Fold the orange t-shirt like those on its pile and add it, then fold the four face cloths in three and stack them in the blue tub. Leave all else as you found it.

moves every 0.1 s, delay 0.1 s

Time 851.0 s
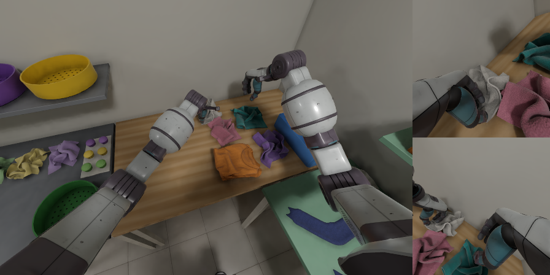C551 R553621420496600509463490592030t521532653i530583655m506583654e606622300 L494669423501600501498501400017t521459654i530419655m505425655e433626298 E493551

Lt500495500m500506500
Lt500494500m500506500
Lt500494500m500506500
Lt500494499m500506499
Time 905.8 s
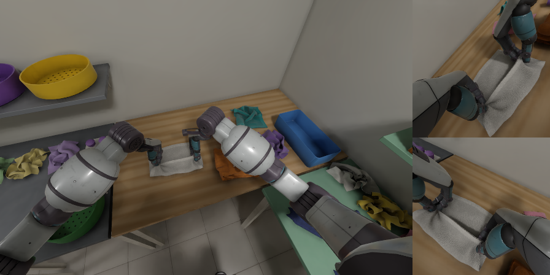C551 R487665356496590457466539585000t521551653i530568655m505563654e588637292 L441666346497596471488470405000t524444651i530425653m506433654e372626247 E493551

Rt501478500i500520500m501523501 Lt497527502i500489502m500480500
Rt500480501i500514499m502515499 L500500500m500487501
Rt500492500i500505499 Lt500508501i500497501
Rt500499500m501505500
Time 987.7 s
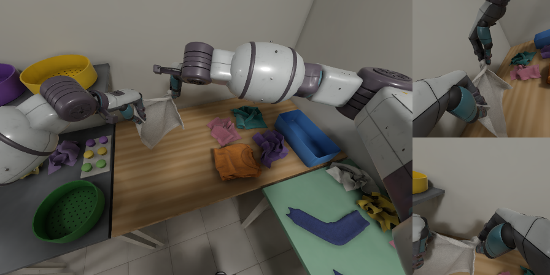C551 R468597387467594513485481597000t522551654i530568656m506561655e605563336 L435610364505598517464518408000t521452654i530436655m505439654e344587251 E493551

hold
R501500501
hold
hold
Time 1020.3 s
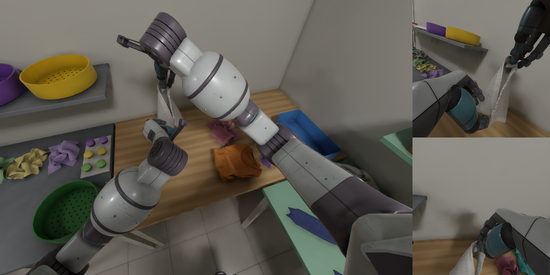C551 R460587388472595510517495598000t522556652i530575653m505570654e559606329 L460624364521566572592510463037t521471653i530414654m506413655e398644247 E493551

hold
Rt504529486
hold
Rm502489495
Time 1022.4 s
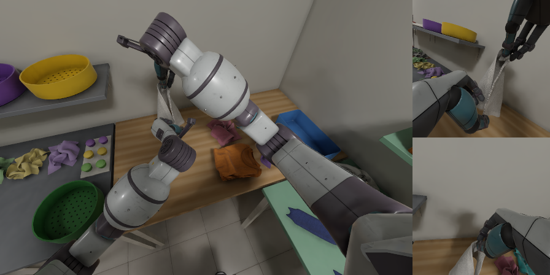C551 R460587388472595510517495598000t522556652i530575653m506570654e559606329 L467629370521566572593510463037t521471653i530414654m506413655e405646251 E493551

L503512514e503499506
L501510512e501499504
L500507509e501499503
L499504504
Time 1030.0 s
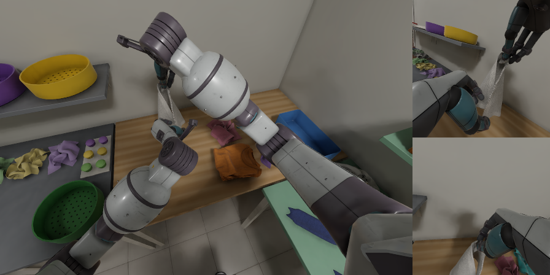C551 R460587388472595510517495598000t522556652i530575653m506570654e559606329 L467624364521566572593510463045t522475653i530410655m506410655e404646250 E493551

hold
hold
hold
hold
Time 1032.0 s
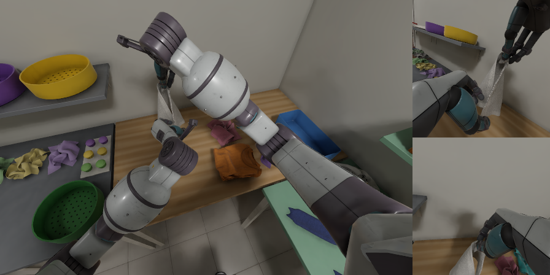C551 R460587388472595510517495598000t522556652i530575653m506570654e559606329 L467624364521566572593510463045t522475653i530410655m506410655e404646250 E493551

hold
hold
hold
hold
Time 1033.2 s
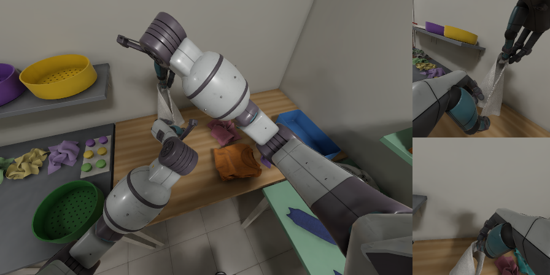C551 R460587388472595510517495598000t522556652i530575653m506570654e559606329 L467624364521566572593510463045t522475653i530410655m506410655e404646250 E493551

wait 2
L497501503
L493502506
L491503508
L492505510
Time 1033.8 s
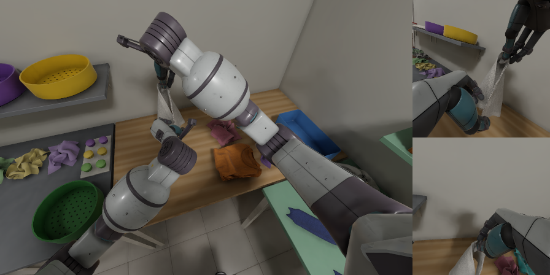C551 R460587388472595510517495598000t522556652i530575653m506570654e559606329 L466625366521566572592510463045t522475653i530410655m506410655e403646250 E493551

L494508512
L497511514e498498503
L500515514e500499504
L503517514e504500503
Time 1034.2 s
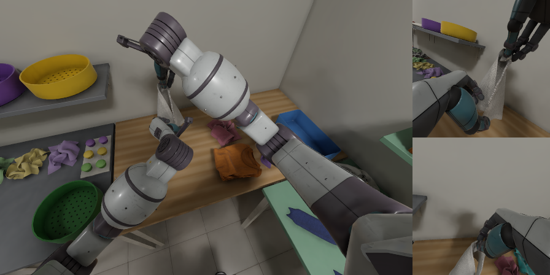C551 R460587388472595510517495598000t522556652i530575653m506570654e559606329 L463629371521566572593510463045t522475653i530410655m506410655e402645251 E493551

L507519513e507502502
L508516511e508502503
L509515508e508503502
L508511506e507502502
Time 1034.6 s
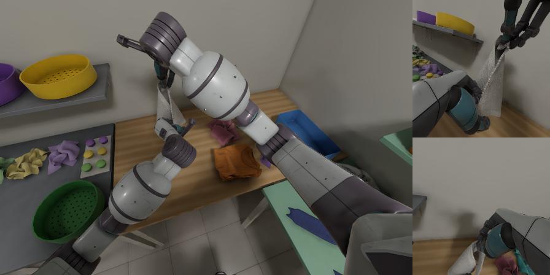C551 R460587388472595510517495598000t522556652i530575653m506570654e559606329 L466636376521566572593510463045t522475653i530410655m506410655e405646252 E493551

L505506503
hold
hold
hold
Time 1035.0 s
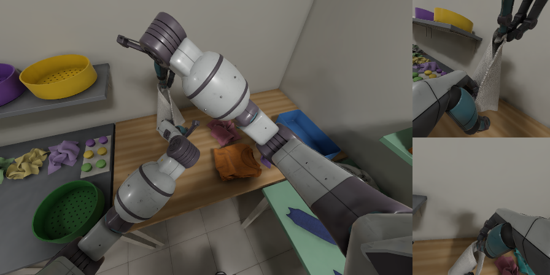C551 R460587388472595510517495598000t522556652i530575653m506570654e559606329 L468639378521566572593510463045t522475653i530410655m506410655e406646252 E493551

hold
hold
hold
hold
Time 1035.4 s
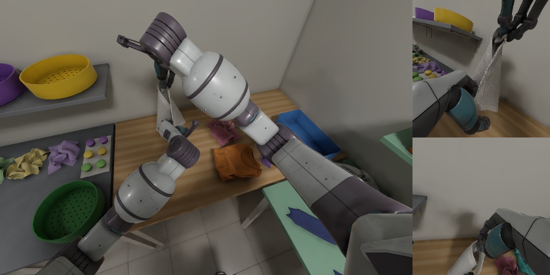C551 R460587388472595510517495598000t522556652i530575653m506570654e559606329 L468639378521566572593510463045t522475653i530410655m506410655e406646252 E493551

hold
hold
hold
hold
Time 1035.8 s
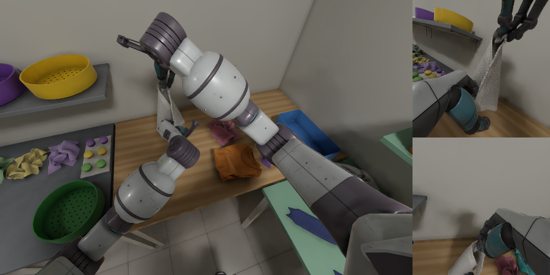C551 R460587388472595510517495598000t522556652i530575653m506570654e559606329 L468639378521566572593510463045t522475653i530410655m506410655e406646252 E493551

hold
hold
hold
hold
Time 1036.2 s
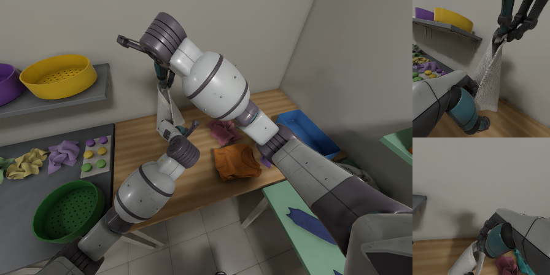C551 R460587388472595510517495598000t522556652i530575653m506570654e559606329 L468639378521566572593510463045t522475653i530410655m506410655e406646252 E493551

hold
hold
hold
hold
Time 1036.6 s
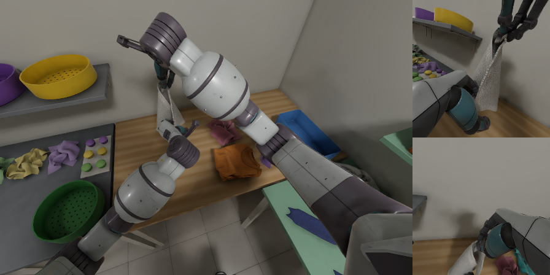C551 R460587388472595510517495598000t522556652i530575653m506570654e559606329 L468639378521566572593510463045t522475653i530410655m506410655e406646252 E493551

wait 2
L499501500t500496500i500503500m500504500
L498501499t500493500i500505500m500506500
L497501498i500505500
L496500497t500495500i500505500m500506500
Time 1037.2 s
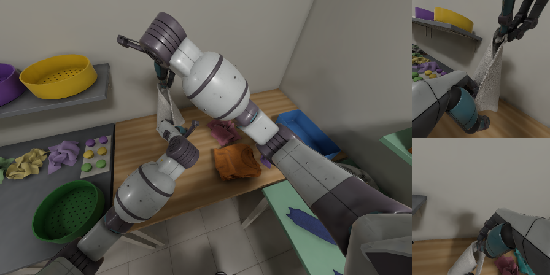C551 R460587388472595510517495598000t522556652i530575653m506570654e559606329 L467639377521566572593510463036t522470653i530413655m506414655e406646251 E493551

L496500498t500496500i500505500m500506500
L497501499t500496500i500505500m500506500
L499501499t499496500i500505500m500506500
Lt499495500i500505500m500506500
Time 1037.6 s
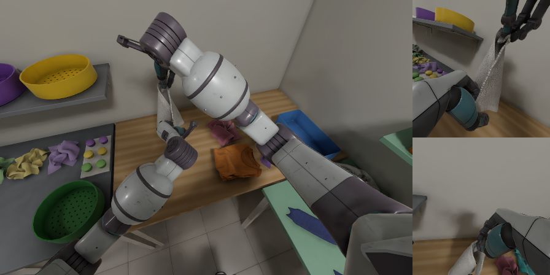C551 R460587388472595510517495598000t522556652i530575653m506570654e559606329 L466639377521566572593510463025t522465654i530419655m506421655e405646250 E493551

Lt500495500i500505500m500506500
Lt500495500i500506500m500506500
Lt500495500i500506500m500506500
Lt500495500i500506500m500506500
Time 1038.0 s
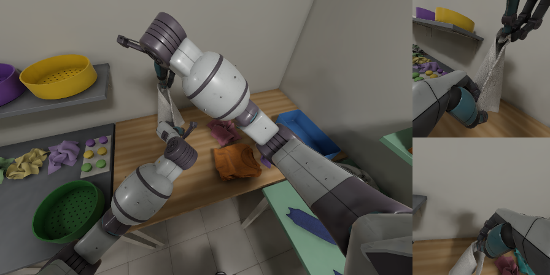C551 R460587388472595510517495598000t522556652i530575653m506570654e559606329 L466639377521566572593510463012t521459654i530426655m506429655e405646250 E493551

Lt500495500i500506500m500506500
Lt500494500i500506500m500506500
Lt500494499i500506499m500506499
Lt500494499i500507499
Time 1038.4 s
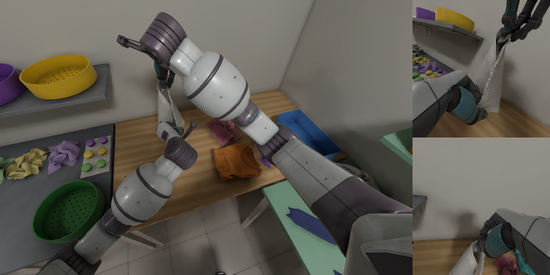C551 R460587388472595510517495598000t522556652i530575653m506570654e559606329 L466639377521566572593510463000t522454654i530432655m506435656e405646250 E493551

Lt500496499i500504499m500502499
Lt501484495i499511496m500506497
Lt503470488i499518491m501511494
Lt504462483i498524488m501514492
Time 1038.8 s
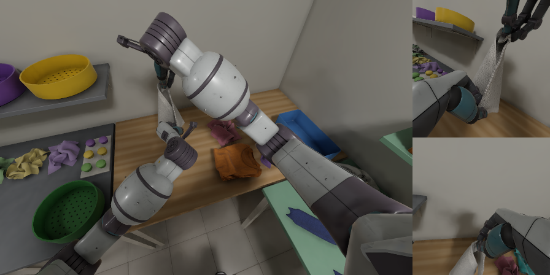C551 R460587388472595510517495598000t522556652i530575653m506570654e559606329 L466639377521566572593510463000t522454654i530435655m506437655e405646250 E493551

Lm501513493
hold
hold
hold
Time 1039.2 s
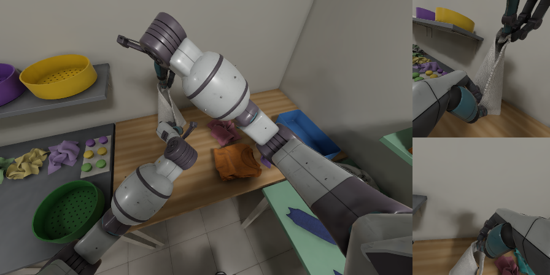C551 R460587388472595510517495598000t522556652i530575653m506570654e559606329 L466639377521566572593510463000t523451653i532435655m505440654e405646250 E493551

hold
hold
hold
hold
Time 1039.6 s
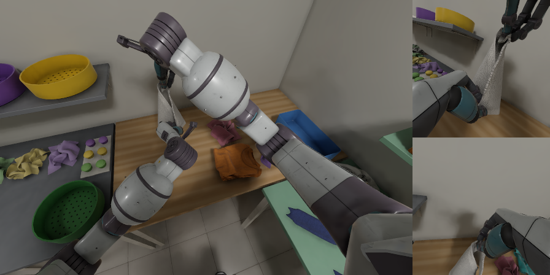C551 R460587388472595510517495598000t522556652i530575653m506570654e559606329 L466639377521566572593510463000t523451653i532435655m505440654e405646250 E493551

hold
hold
Re503496502 L499499497500501500500
R501500500e507493504 L498499494499502501500
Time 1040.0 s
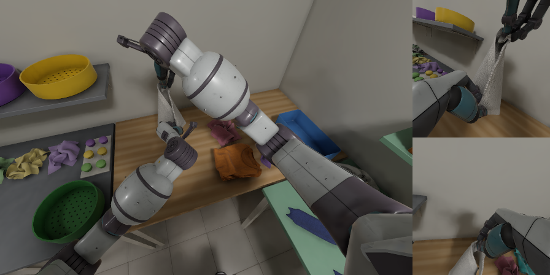C551 R460587388472595510517495598000t522556652i530575653m506570654e560606330 L466639376521566572592510463000t523451653i532435655m505440654e404646250 E493551

R502500500e510491506 L498498493499503501500
R502500500e509491505 L498499493499504501500
R502500500 L498497492499505501500
R502500500500500499500 L497496492498505501500
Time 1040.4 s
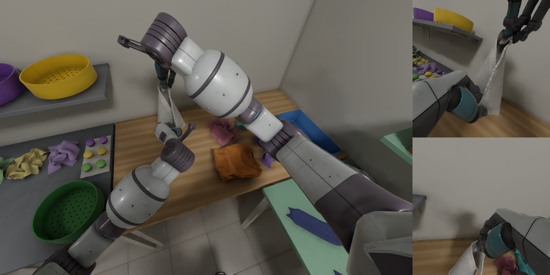C551 R461587388472595510517494598000t522556652i530575653m506570654e563603331 L465638373524567570590511459000t523451653i532435655m505440654e400645248 E493551

R503501500 L495496491498505501500
R503500501501500499500 L494494491498506501500
R503501501 L493493491498506502500e478490496
R503502500 L493492491498507502500
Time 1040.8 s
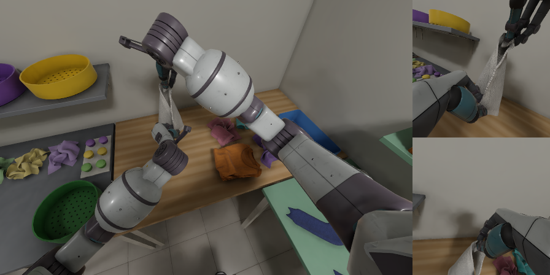C551 R462587389473596511517493598000t522556652i530575653m506570654e564603331 L464637369528569566587511451000t523451653i532435655m505440654e393642246 E493551

R504502500501501499500 L491491492498508502500
R505502501 L489489492497509502500
R506502501501500499500 L486486493496510504500
R506503502502500499500 L484483495495512507500
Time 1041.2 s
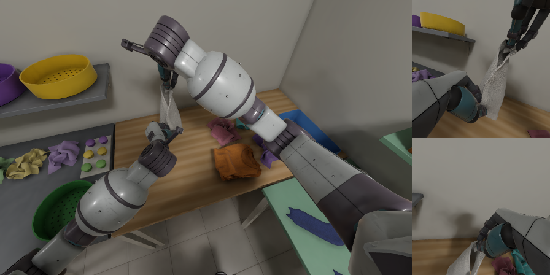C551 R464588389474596512518492598000t522556652i530575653m506570654e566603331 L460632365533573560580512441000t523450653i532435655m505440654e382635244 E493551

R507505502502500498500 L482480498495514509500e460466508
R508507502502500498500 L480477499495515510500
R508507502503500499500 L479474500494516510500
R508508501503500499500 L479473500494516510500
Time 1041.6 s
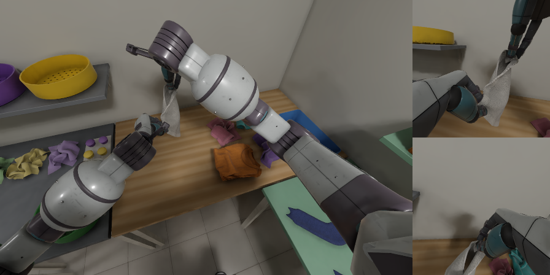C551 R467590390476596515517489598000t522556652i530576653m506570654e570604330 L452624364534581548564517425000t524450653i532435655m505440654e366621248 E493551

R508507502502500498500 L480473502494515509500
R508507502502501498500 L483475502495514509500
R507506501 L485477503496512509500e478466508
R506506500501500498500 L487479504497510508500e482470507
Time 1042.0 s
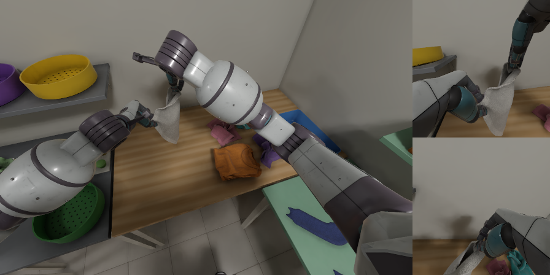C551 R470593391479596519517485597000t522556652i530576653m506570654e574606328 L445614364530589534544519412000t524450653i532435655m505440654e355605251 E493551

R506505500502500498500 L488481504498509507500e486475506
R506505500 L489483504498509506500
R505505500501500499500 L490485504498508506500
R504502500501500498500 L491484505499507506500
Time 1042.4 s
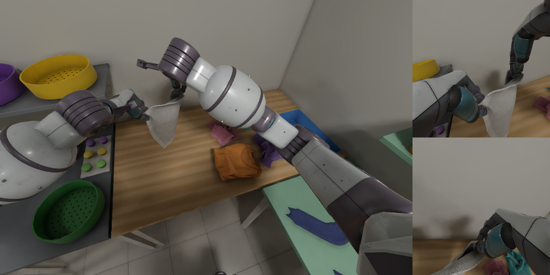C551 R473596391480596520517483597000t522556652i530576653m506570654e576606327 L440606365525593527530520407000t524450653i532435655m505440654e350596254 E493551

R503504500 L493488504499506505500
R503504500501501499500 L494490504499506504500
R503503500501501499500 L494490504499505504500
R503502499 L495491504499505503500
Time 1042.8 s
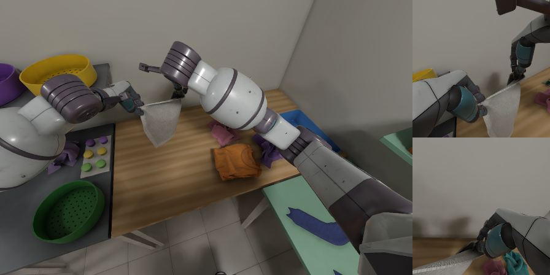C551 R474597391483596522517481597000t522556652i530576653m506570654e577606327 L436601367520595524520520404000t524450653i532435655m505440654e348591255 E493551

R503502500500500499500e505498500 L496491504500504503500
R503502500501500499500e505497500 L497493503500504503500
L498496502
hold
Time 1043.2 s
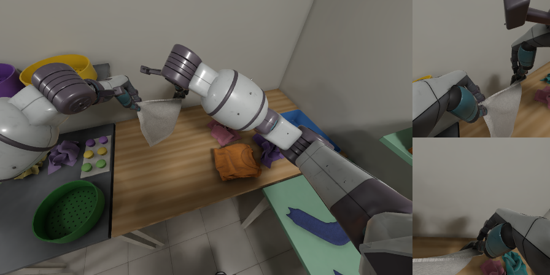C551 R475598391484596523517480596000t522556652i530576653m506570654e579606327 L435598368517596522513520403000t524450653i532435655m505440654e347589257 E493551

R500501500 L499500500
hold
hold
hold
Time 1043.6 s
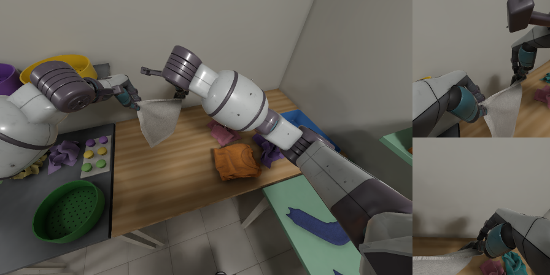C551 R475598391484596523517480596000t522556652i530576653m506570654e579606327 L435598368517596522513520403000t524450653i532435655m505440654e347589257 E493551

hold
hold
hold
hold
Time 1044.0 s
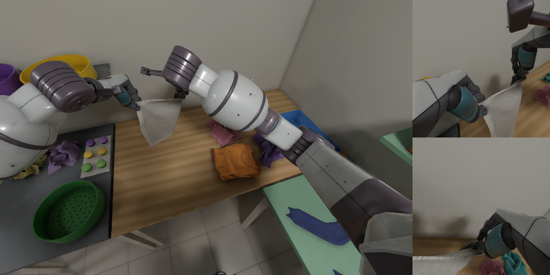C551 R475598391484596523517480596000t522556652i530576653m506570654e579606327 L435598368517596522513520403000t524450653i532435655m505440654e347589257 E493551

hold
hold
R498500501499502501500 L500500498500499499500
R496501502497504503500 L499501497501498499500
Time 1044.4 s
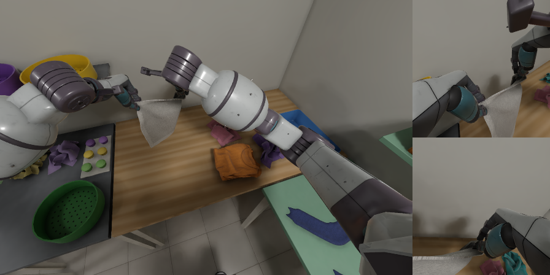C551 R475598391484596523517480596000t522556652i530576653m506570654e578606327 L435598368517596522513520403000t524450653i532435655m505440654e347589257 E493551

R493502502496505503500 L499502496501497498500
R492502502496506504500 L499502495501496497500
R491501503496508504500 L499502494502495497500
R491502504495509505500 L499502493502495497500
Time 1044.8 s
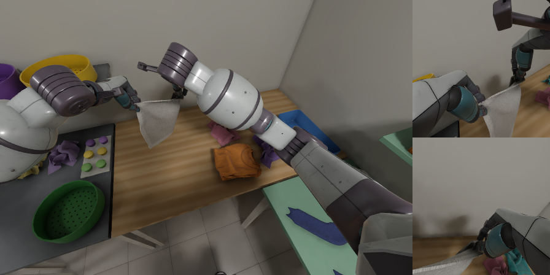C551 R472599391480596518526487596000t522556652i530575653m506570654e572608327 L434599367519595525519521404000t524450653i532435655m505440654e347590254 E493551

R488503503494509506500 L500503493502494496500
R487504504494511506500e477503502 L500503492502493495500
R485504504493512507500e479497505 L500505491503492495500
R484503505492513508500e483491508 L499505491503492495500
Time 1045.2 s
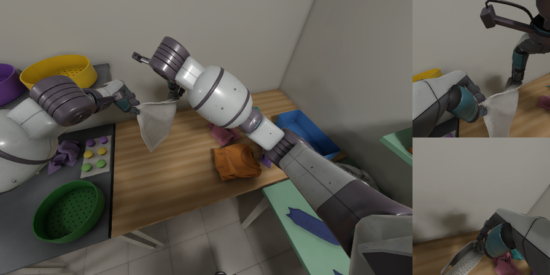C551 R467600393474596513540499591000t522556652i530575653m506570654e562609328 L434600363523593529529522407000t524450653i532435655m505440654e346593250 E493551

R484503506492513508500e485488509 L499504490503492495500
R484505505491513508500e485489508 L499505490502491495500
R485505505491514508500e485490507 L500505490502491494500
R485503505492513508500e487490507 L500504490503491494500
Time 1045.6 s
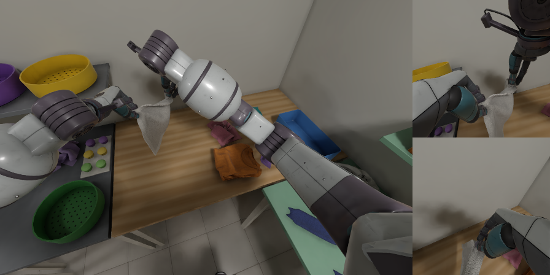C551 R460602395464593507556516581000t522556652i530575653m506570654e556604331 L434602360525590536543523413000t524450653i532435655m505440654e347596245 E493551

R485504505493512508500e489490506 L500504490503492495500e501506491
R487503504493512507500e492490506 L500504491502493496500
R488502503493510507500e494488506 L500503493502493496500
R490503503494509506500e496490506 L500504494502494496500
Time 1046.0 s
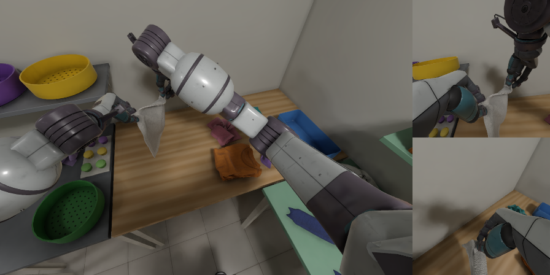C551 R453603396455589504567531568000t522556652i530575653m506570654e552600334 L434603356528586543554523419000t523450653i532435655m505440654e348599242 E493551

R492502504495508505500e497491505 L500503495502495497500
R492502502496506504500e496494504 L500503495501496498500
R493502502497505504500e497495503 L500502495501496498500
R495501502497505503500e498495502 L500502496501497498500
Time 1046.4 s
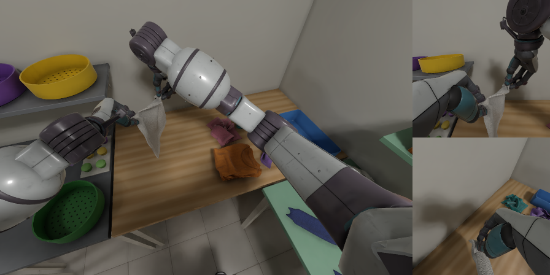C551 R449604397449586503571540558000t522556652i530575653m506570654e550597335 L434604354528584547560522424000t523450653i532435655m505440654e349601240 E493551

R498500502e499496502 L500501498500498499500
R499500500
hold
hold
